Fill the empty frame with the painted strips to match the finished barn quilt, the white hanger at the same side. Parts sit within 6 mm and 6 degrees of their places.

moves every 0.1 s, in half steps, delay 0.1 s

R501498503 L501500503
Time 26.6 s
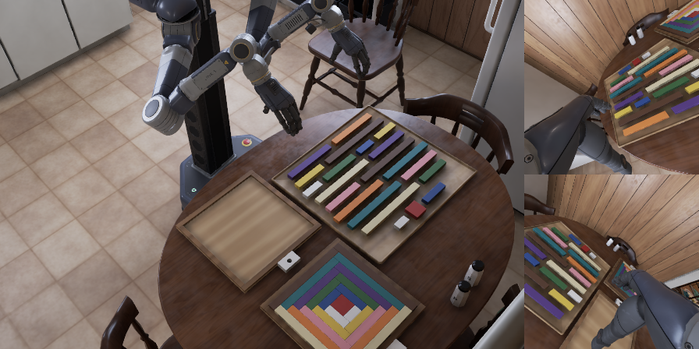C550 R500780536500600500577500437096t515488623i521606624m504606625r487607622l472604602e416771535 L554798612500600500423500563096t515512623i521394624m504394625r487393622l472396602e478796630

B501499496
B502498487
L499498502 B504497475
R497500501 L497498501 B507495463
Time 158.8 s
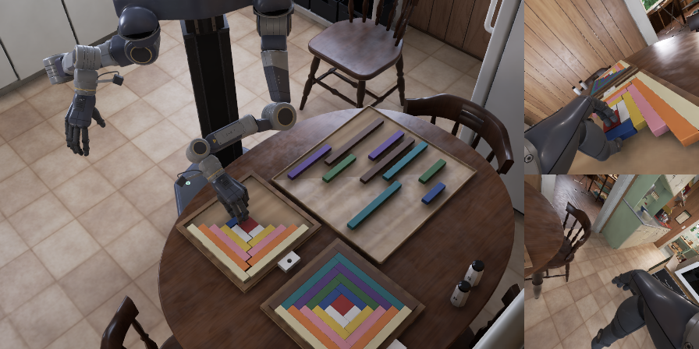C550 R360793536500600500472500404096t515488623i521606624m504606625r487607622l472604602e322784608 L464851501523594474434534567028t515475624i524431626m507431625r490459563l478460557e498818579

L507498497r500500502
Ll501500501
L499492504
L498484506t500501500i500499499m500498500r500501501l501500501
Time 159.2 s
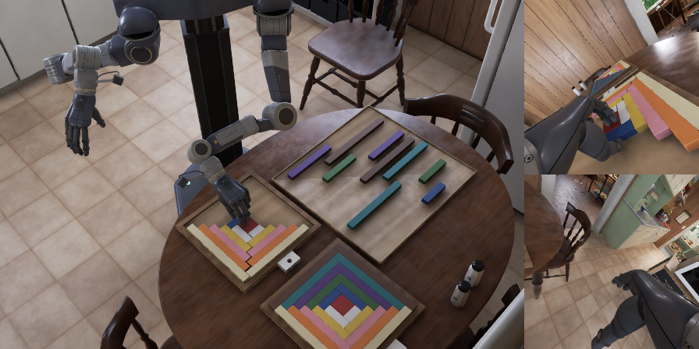C550 R360793536500600500472500404096t515488623i521606624m504606625r487607622l472604602e322784608 L464850501523594474434534567030t515476624i524431626m507431625r490459565l479460558e498818579

L501474506
L511466505i500499500
L538464508502500501500
L569468512503500502500
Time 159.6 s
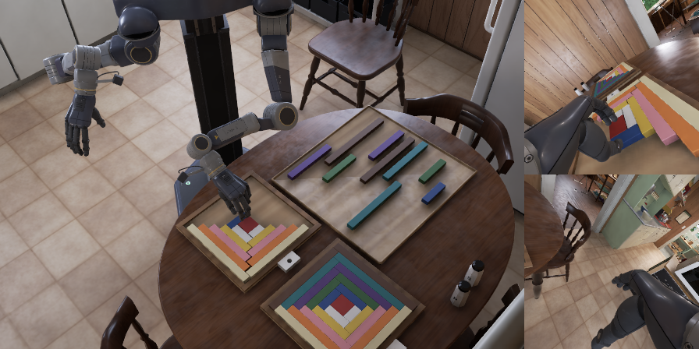C550 R360793536500600500472500404096t515488623i521606624m504606625r487607622l472604602e322784608 L467844502523594475434534567032t515476624i524430625m507429625r490460566l479460559e501818579

L594480514505500503500e566516531
L604492516504500505500e568520542
L609498517504500505500e562522551
L609498517505500503500
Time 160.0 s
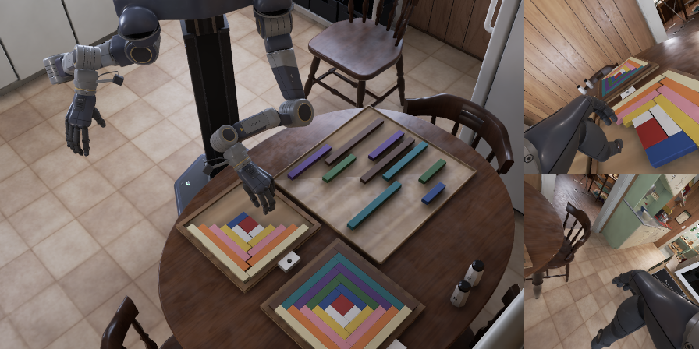C550 R361793536500600500472500404096t515488623i521606624m504606625r487607622l472604602e322784608 L489841505519596478433529568032t515476624i524430625m507429625r490460566l479460559e515823588

L607498515505500503500
L607500515507500504500
L609500517507500504500e536510550
L610498515504500505500e536506547
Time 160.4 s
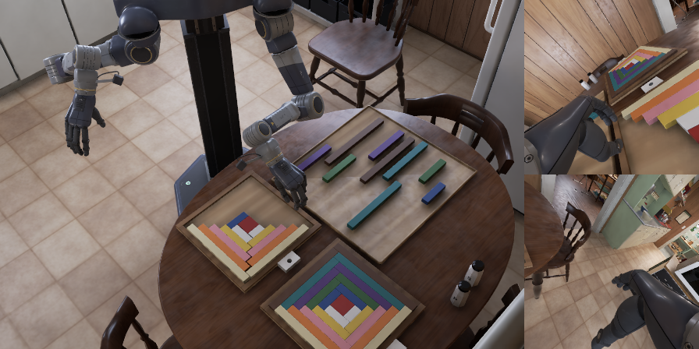C550 R360793536500600500472500404096t515488623i521606624m504606625r487607622l472604602e322784608 L513841508516597482432524570032t515476624i524430625m507429625r490460566l479460559e524826600

L609498517504500505500
L609498517505500503500
L609498517505500503500
L610500515504500505500e528494526
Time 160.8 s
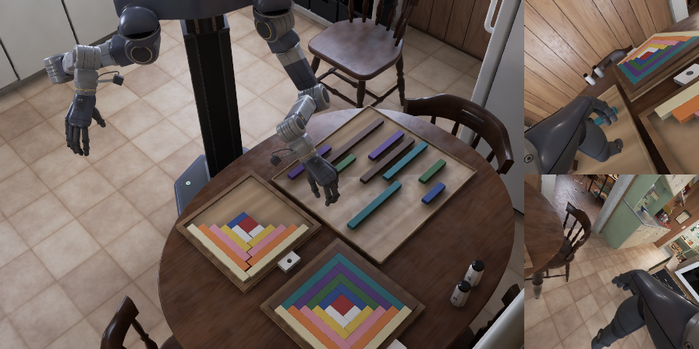C550 R360793536500600500472500404096t515488623i521606624m504606625r487607622l472604602e322784608 L536841512513598486432519571032t515476624i524430625m507429625r490460566l479460559e529827608

L610500515504500505500e533488522
L609498517505500503500e532486516
L607498515505500503500e533484512
L607498515507500504500
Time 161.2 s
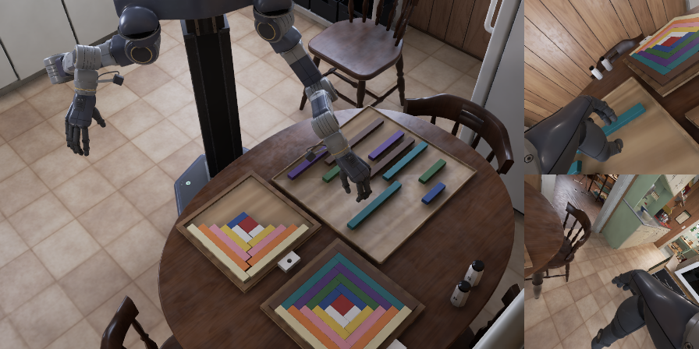C550 R361793536500600500472500404096t515488623i521606624m504606625r487607622l472604602e322784608 L560841515509599490432514572032t515476624i524430625m507429625r490460566l479460559e537824612

L609498517506500506500
L607498515504500505500
L607500515505500503500
L607498515505500503500e542462499
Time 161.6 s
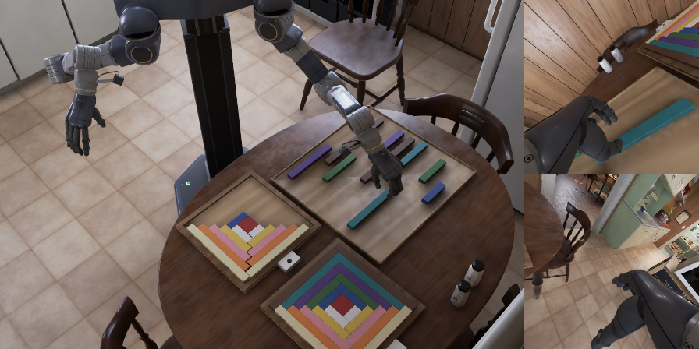C550 R361793536500600500472500404096t515488623i521606624m504606625r487607622l472604602e322784608 L583841518505600494431508572032t515476624i524430625m507429625r490460566l479460559e544818612

L607498515504500505500
L606498517504500505500
L598500514503500502500
L588502512503500502500
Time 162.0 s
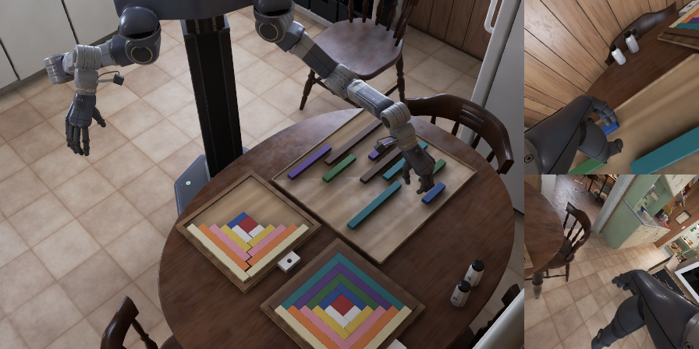C550 R361793536500600500472500404096t515488623i521606624m504606625r487607622l472604602e322784608 L606841522501600498431503573032t515476624i524430625m507429625r490460566l479460559e553809610

L572506511
L554508509502500501500
L532512506
L516510505
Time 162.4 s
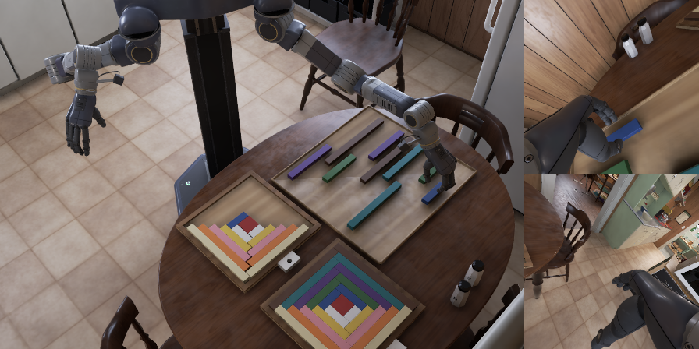C550 R361793536500600500472500404096t515488623i521606624m504606625r487607622l472604602e322784608 L619843523500600500431500573032t515476624i524430625m507429625r490460566l479460559e556802606

L505506503
hold
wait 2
L499500502
L498508503
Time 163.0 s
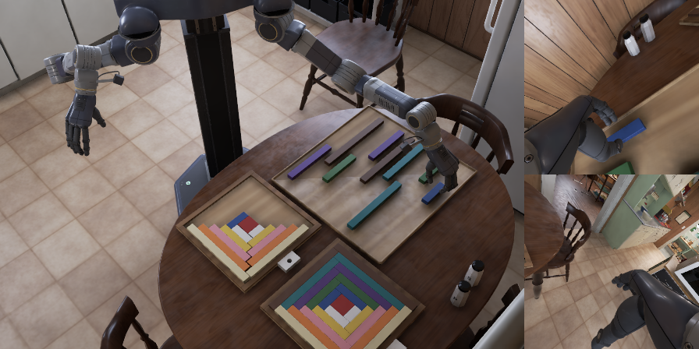C550 R361793536500600500472500404096t515488623i521606624m504606625r487607622l472604602e322784608 L619844523500600499431500573032t515476624i524430625m507429625r490460566l479460559e556802606

L496524502
L496530502502502501500
L498526503
L499520502t500495500i500505500m500504500
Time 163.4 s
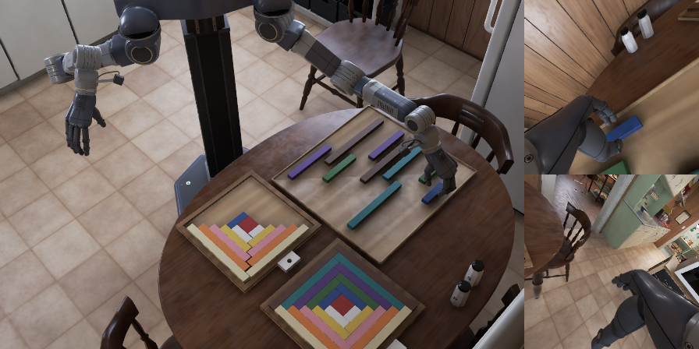C550 R361793536500600500472500404096t515488623i521606624m504606625r487607622l472604602e322784608 L619849524499600500432499573032t515476624i524430625m507429625r490460566l479460559e555804605

L499514502
L499506502i500505500m500504500
L499502502t500496500i500505500m500504500
Lm500504500
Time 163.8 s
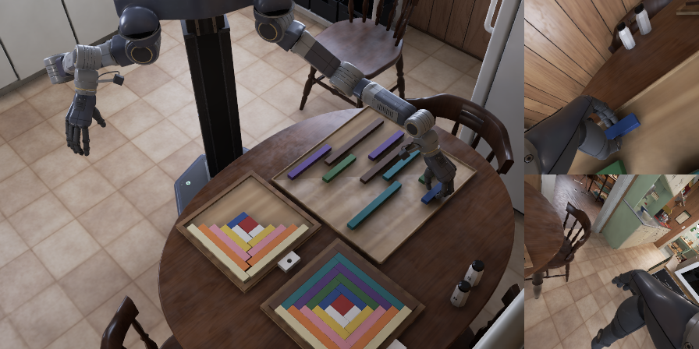C550 R361793536500600500472500404096t515488623i521606624m504606625r487607622l472604602e322784608 L619852524500600500432499573023t515472624i524435626m507434625r490460566l479460559e554804605

Lt500501500i500501500m500502500
Lt501493498i499504498m500502499
Lt501485496i499508498m499505498r500500497l500500498
Lt502479494i498510497m499507497
Lt502481494r500500497l501500497
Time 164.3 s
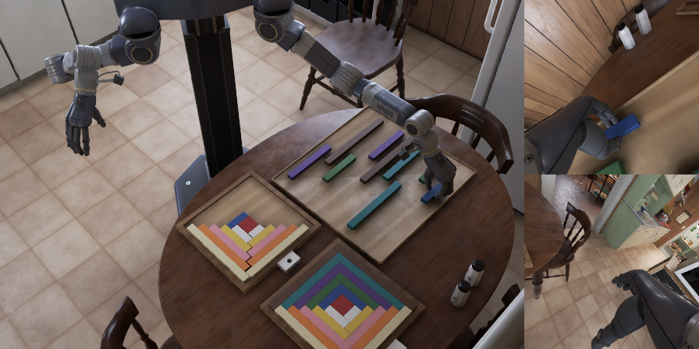C550 R361793536500600500472500404096t515488623i521606624m504606625r487607622l472604602e322784608 L619852524499600500432499573019t515470624i524437626m506436625r490460564l479460558e554804605

L498500503t502481494i498511497m500509497r500500497
Ll501499498
L499500502i499512496r500500497l500500498
hold
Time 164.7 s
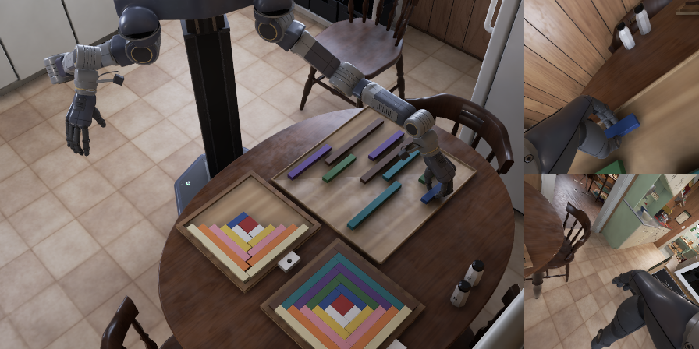C550 R361793536500600500472500404096t515488623i521606624m504606625r487607622l472604602e322784608 L619852524500600500432500573018t515470624i524437626m507436625r490460561l479460555e554804605

L499498502r500499497l500500498
L499488502
L497476501i498510497m499508497r500499498l500499498e507492507
L486458500498504499500
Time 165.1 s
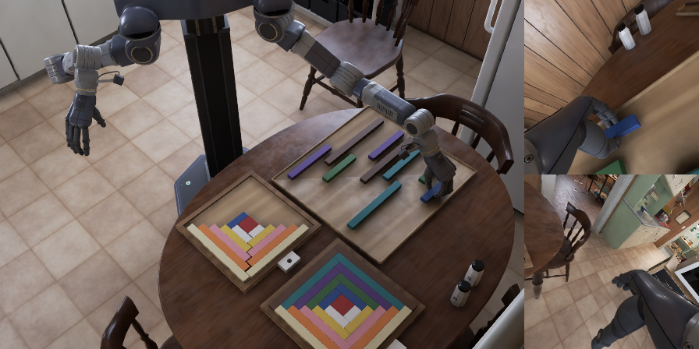C550 R361793536500600500472500404096t515488623i521606624m504606625r487607622l472604602e322784608 L619850524499600500432499573018t515470624i524437626m507436625r490459558l478460553e555804606

L468448498497510498500
L438458495496520499500t502482495r500499499l500499499
L407474492493530500500
L394488490492534502500r500499499
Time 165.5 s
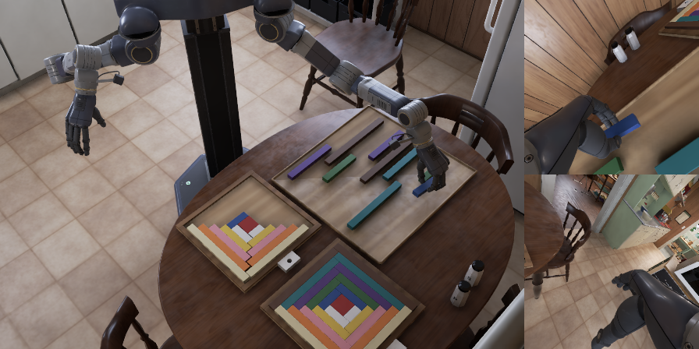C550 R361793536500600500472500404096t515488623i521606624m504606625r487607622l472604602e322784608 L606842522500600497443503582019t515470624i524437626m506436625r490459557l478458551e553809611

L392496489492534502500t502483495m500507497r499499499e472538527
L392498489490536501500t502484495i499509497r499498499e474534526
L390500490489536502500
L391500491491536503500t502485495
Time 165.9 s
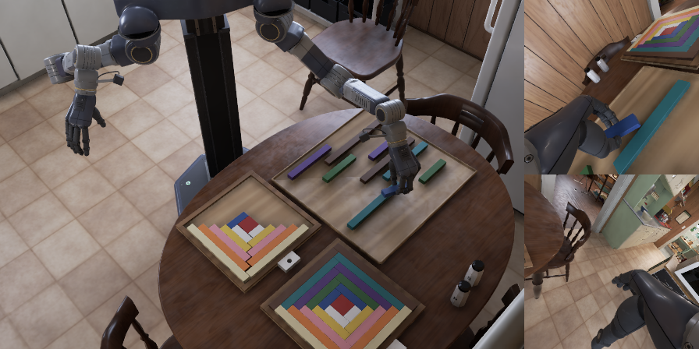C550 R361793536500600500472500404096t515488623i521606624m504606625r487607622l472604602e322784608 L582841519498599489466509594019t515470624i524437626m506436625r490457556l478458551e547817617

L392500489492536502500
L392500489492534502500t502484495
L392500489492534502500t502482494i498509497e477520509
L392498489490536501500t503480494i498510497m499508497e481516507
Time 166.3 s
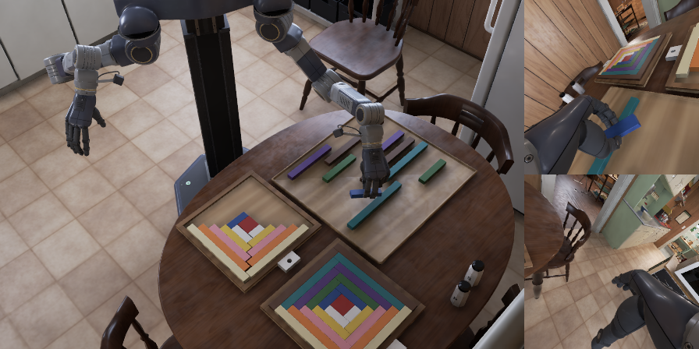C550 R361793536500600500472500404096t515488623i521606624m504606625r487607622l472604602e322784608 L558841516494599484492515599019t515470624i524437625m506436625r490457556l478458551e540823619

L394498490490536501500e479514503
L392500489492536502500e478512497
L392500489492534502500m500508497e483510493
L392500489492534502500t502481494
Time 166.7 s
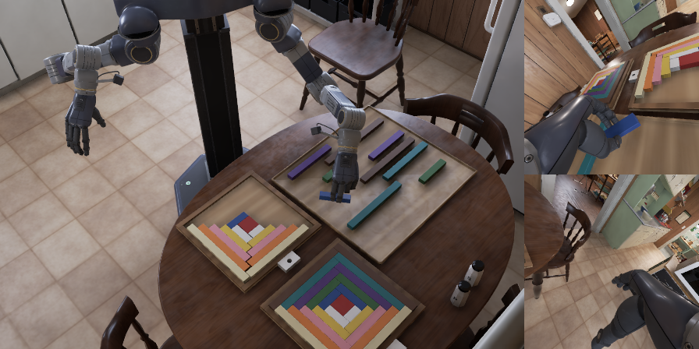C550 R361793536500600500472500404096t515488623i521606624m504606625r487607622l472604602e322784608 L534841513489597480518522596018t515470624i524437626m506436625r490457556l478458551e536826619

L394500490490536501500
L394498490489536502500
L394498490491534503500
L395500488492534502500
